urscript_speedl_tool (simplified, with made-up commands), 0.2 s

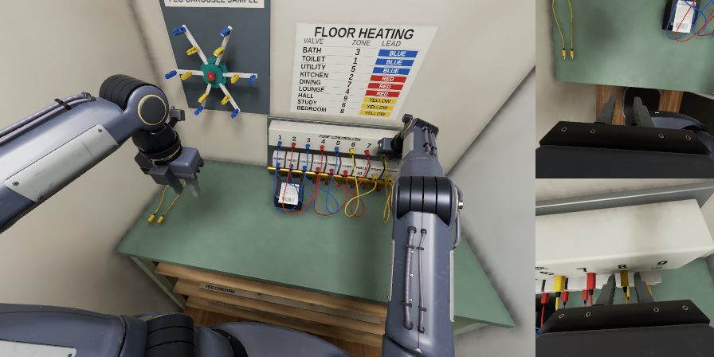R 462 487 654, 11 80 60, 98 0 -18, 32. L -189 347 330, 3 99 15, 98 0 -18, 32. Base. Camera 709, 0 69 73, 100 0 0

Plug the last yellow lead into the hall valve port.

right: speedl(in_tool([0.004, 0.001, -0.013, 0.00, 0.00, 0.00]), a=5)
right: rq_move(180)
left: speedl(in_tool([0.005, -0.006, 0.004, 0.01, -0.01, -0.04]), a=5)
left: rq_move(180)
set_base([0.000, 0.000, 0.00])
